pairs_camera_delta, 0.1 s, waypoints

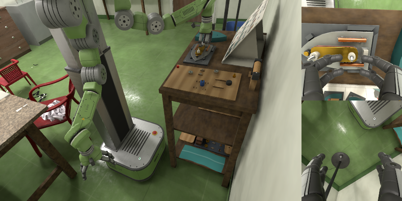R -249 320 883, 13 73 67, 89 -39 24, 126, tips 18 -74 147, 18 74 147, -18 74 147, -18 -74 147. L 345 -351 1166, 14 72 68, 44 -66 61, 40, tips 18 28 132, 18 -28 132, -18 -26 131, -18 26 131. Base. Camera 1483, -14 -73 -67

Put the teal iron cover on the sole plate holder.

R: position x=+0 y=+1 z=+0 rotation rx=+0.0 ry=+0.0 rz=+0.0 thumb thumb_x=+0 thumb_y=+0 thumb_z=+0 index index_x=+0 index_y=+0 index_z=+0 middle middle_x=+0 middle_y=+0 middle_z=+0 ring ring_x=+0 ring_y=+0 ring_z=+0 | L: position x=-2 y=-8 z=-7 grip=+30 thumb thumb_x=+0 thumb_y=+17 thumb_z=+15 index index_x=+0 index_y=-18 index_z=+15 middle middle_x=+0 middle_y=-18 middle_z=+15 ring ring_x=+0 ring_y=+18 ring_z=+15 | base forward=+0 left=-1 turn_left=+0.0
